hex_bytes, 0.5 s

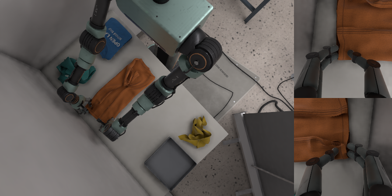R -368 1302 74, 23 94 -26, -65 -5 -76, 21, tips 0 -20 145, 12 18 147, -12 18 147. L -248 1302 -26, -30 94 17, 65 7 76, 21, tips 0 20 145, 12 -19 146, -12 -18 147. Base. Camera 1322, 0 99 10, 100 0 0

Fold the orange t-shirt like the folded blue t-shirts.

8007BA80B800800800F3F80084F7FD8007A18018007A280280483F805800800800F4E8007A080380086280B800865803800800800
